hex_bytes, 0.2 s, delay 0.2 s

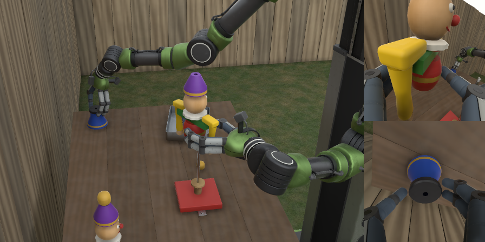R -329 922 1601, -19 97 -16, 62 -1 -78, 59, tips 0 -39 145, 12 38 146, -12 38 146. L 37 620 976, -88 0 48, 48 0 88, 48, tips 0 33 146, 12 -32 146, -12 -31 146. Base. Camera 991, 0 52 85, 100 0 0

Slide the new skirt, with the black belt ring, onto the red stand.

82F80484E8116D2805B4A80088280080077F80080077E800800800800800800800BE0800800800800800800800800800800800800
